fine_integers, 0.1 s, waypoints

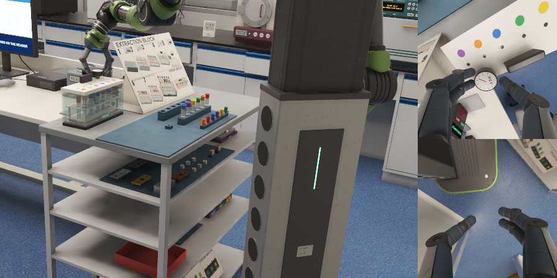R 152 -223 713, 0 0 -100, 100 0 0, 39, tips 0 -29 145, 12 28 147, -12 28 147. L 701 441 1028, 0 0 -100, -26 96 0, 42, tips 0 30 145, 12 -29 147, -12 -29 147. Base. Camera -1176 649 1435, 89 -32 -33, -31 -95 7
15158,-22314,71294,22193,22222,-39,3946,0,-2894,14516,1152,2763,14669,-1151,2763,14669,70111,44086,102823,-4155,31096,19,4215,0,3018,14535,1152,-2928,14684,-1152,-2885,14653,0,0,0

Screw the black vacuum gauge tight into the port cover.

15140,-22342,71291,22183,22211,85,3962,0,-2870,14554,1151,2760,14665,-1151,2760,14665,70066,44059,102866,-5038,30988,98,4202,0,3034,14534,1151,-2947,14680,-1152,-2985,14653,36,54,-3
